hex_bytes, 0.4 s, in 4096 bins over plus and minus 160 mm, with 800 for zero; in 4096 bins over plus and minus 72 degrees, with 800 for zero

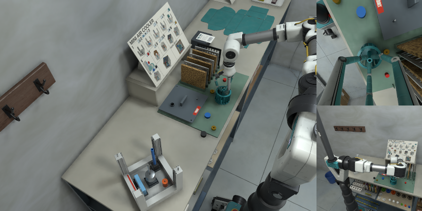R 298 1127 1003, 0 100 0, -16 0 99, 12, tips 0 -10 199, 11 6 199, -13 8 199. Base. Camera 1217, -5 78 63, 100 7 0

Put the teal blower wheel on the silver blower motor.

8057FD6D2800800800FFF8008008007EF7FB8008227E07F0800800800
